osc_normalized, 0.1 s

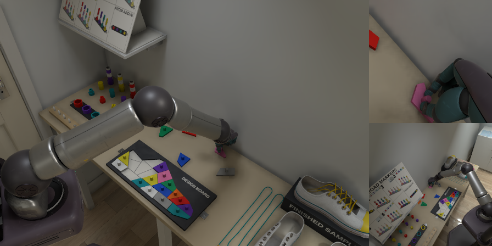R 702 109 25, 0 0 -100, 77 64 0, 2, tips 15 34 125, 16 58 127, 6 44 75, -10 41 66, -21 39 59. Camera 208 -582 955, 31 65 -69, 90 -43 1

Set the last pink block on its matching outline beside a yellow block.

[-0.009, 0.003, 0.060, 0.000, 0.000, 0.000, 1.00, 0.003, 0.013, -0.002, 0.003, -0.013, -0.002, 0.000, 0.000, -0.006, 0.000, 0.000, -0.010, 0.002, 0.000, -0.009]
